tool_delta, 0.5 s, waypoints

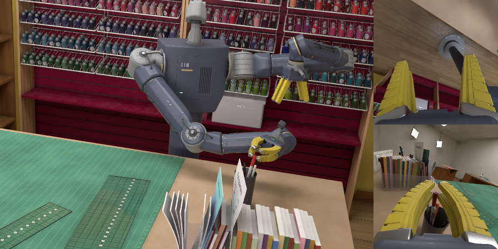R 300 711 1674, -55 -10 -83, -81 -16 56, 8. L 490 648 2103, 0 100 0, -93 0 -38, 110. Camera 927, 3 35 94, 100 -8 0

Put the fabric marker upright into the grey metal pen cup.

R463500496500500500499 L500500500
